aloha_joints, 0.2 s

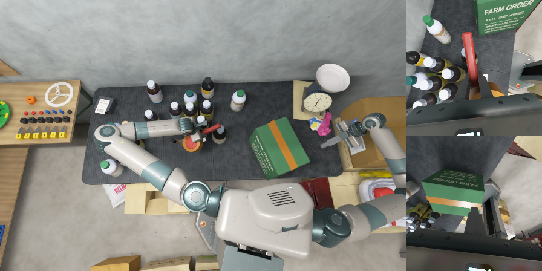R joints 61 64 -58 107 105 -96 -82, 490 -341 1163, -23 35 -91, -83 -55 0, 0. L joints 97 75 -124 136 65 -48 9, 444 306 1076, 25 -30 -92, -84 -55 -5, 22. Torso joints 926. Base. Camera 34 193 2279, 31 9 -95, 23 -97 -2
[1.693, 1.317, -2.158, 2.365, 1.129, -0.837, 0.154, 0.17, 1.067, 1.119, -1.011, 1.863, 1.826, -1.676, -1.432, 0.00, 0.926, 0.000, 0.000, 0.000]

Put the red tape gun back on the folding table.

[1.578, 1.356, -2.168, 2.389, 1.051, -0.956, 0.044, 0.00, 1.065, 1.120, -1.015, 1.862, 1.823, -1.671, -1.435, 0.00, 0.928, 0.000, 0.000, 0.000]
